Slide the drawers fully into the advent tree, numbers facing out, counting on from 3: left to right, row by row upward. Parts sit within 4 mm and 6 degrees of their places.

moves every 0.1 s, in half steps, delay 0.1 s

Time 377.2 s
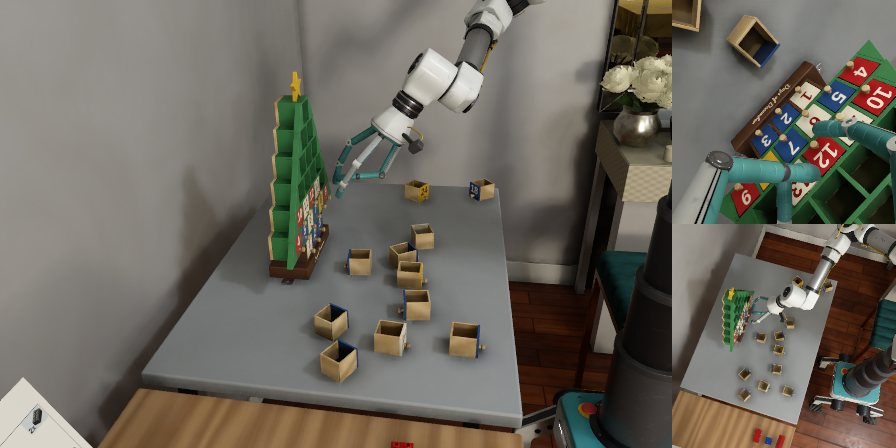C528 R498624523441581496419441494058t500530679i533519700m467519700e595537593

hold
R500496498
Re501502506
R502496498e501506508
Re501512510
R502496498e501514510
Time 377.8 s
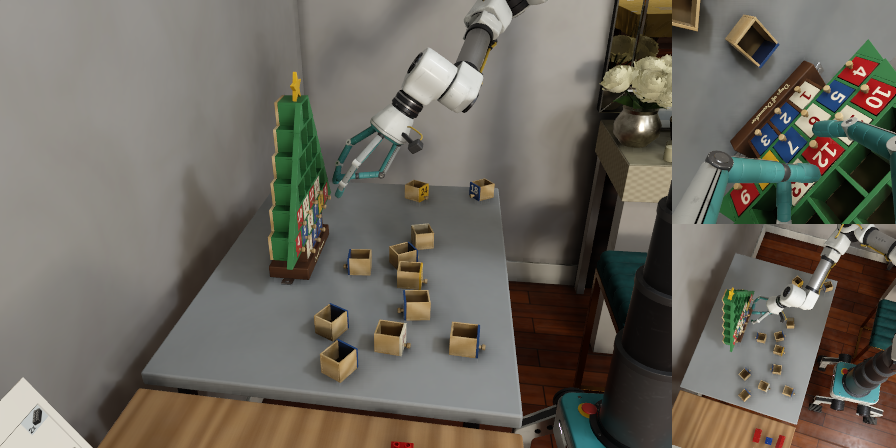C528 R498624523441581496419441494058t500530679i533519700m467519700e595538594

Re501518510
Re501520512
Re501524512
R502496498e501526512
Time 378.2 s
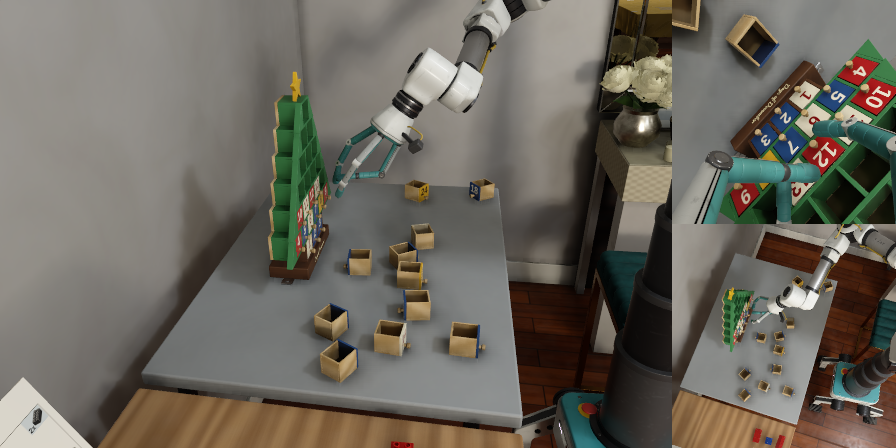C528 R498624523441581496419441494058t500530679i533519700m467519700e594541595

Re501526512
Re501526512
Re501526512
Re501528512
